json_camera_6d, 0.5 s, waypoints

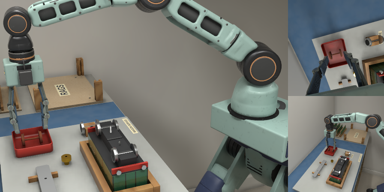R -312 74 1100, 1 93 38, 93 -15 33, 61. Base. Camera 568, 0 -93 -37
{"arm": {"position": [-0.312, 0.074, 1.100], "rotation": [-0.363, -0.347, 0.865, 0.932, -0.146, 0.333], "gripper": 0.061}, "base": [0.000, 0.000, 0.000]}

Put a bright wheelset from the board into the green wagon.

{"arm": {"position": [-0.238, 0.041, 1.125], "rotation": [-0.363, -0.345, 0.865, 0.932, -0.151, 0.331], "gripper": 0.070}, "base": [0.000, 0.000, 0.000]}
